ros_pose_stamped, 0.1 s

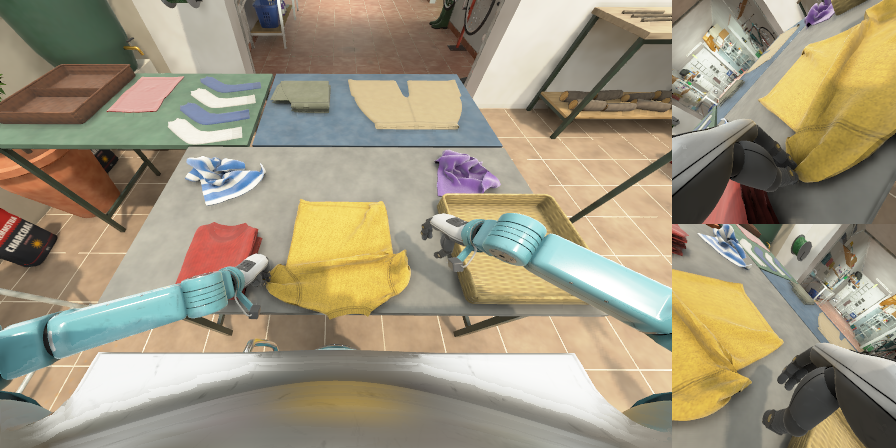R 398 -253 912, 0 0 -100, 96 27 0, 40, tips 15 19 124, 21 74 125, 4 75 125. L 334 201 823, 0 0 -100, -97 25 0, 0, tips 16 -40 125, 22 -50 126, 8 -50 125. Base. Head 0 56. Camera 114 0 1432, 56 0 -83, 0 -100 0
right_pose: {position: {x: 0.3978, y: -0.2527, z: 0.9125}, orientation: {x: 0.603, y: 0.797, z: -0.002, w: 0.000}}
right_gripper: {position: 0.0404}
right_thumb: {thumb_x: 0.0149, thumb_y: 0.0190, thumb_z: 0.1242}
right_index: {index_x: 0.0207, index_y: 0.0741, index_z: 0.1251}
right_middle: {middle_x: 0.0042, middle_y: 0.0748, middle_z: 0.1249}
left_pose: {position: {x: 0.3344, y: 0.2012, z: 0.8229}, orientation: {x: 0.614, y: -0.790, z: -0.002, w: 0.001}}
left_gripper: {position: 0.0000}
left_thumb: {thumb_x: 0.0157, thumb_y: -0.0400, thumb_z: 0.1252}
left_index: {index_x: 0.0221, index_y: -0.0505, index_z: 0.1257}
left_middle: {middle_x: 0.0081, middle_y: -0.0498, middle_z: 0.1251}
base: {forward: 0.0000, left: 0.0000, turn_left: 0.000}
head: {pan: 0.001, tilt: 0.979}

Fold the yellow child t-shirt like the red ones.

right_pose: {position: {x: 0.3979, y: -0.2526, z: 0.9123}, orientation: {x: 0.603, y: 0.797, z: -0.002, w: 0.000}}
right_thumb: {thumb_x: 0.0150, thumb_y: 0.0191, thumb_z: 0.1242}
right_index: {index_x: 0.0207, index_y: 0.0739, index_z: 0.1250}
right_middle: {middle_x: 0.0042, middle_y: 0.0750, middle_z: 0.1249}
left_thumb: {thumb_x: 0.0167, thumb_y: -0.0540, thumb_z: 0.1182}
left_index: {index_x: 0.0201, index_y: -0.0454, index_z: 0.1227}
left_middle: {middle_x: 0.0051, middle_y: -0.0528, middle_z: 0.1231}
head: {pan: 0.003, tilt: 0.977}
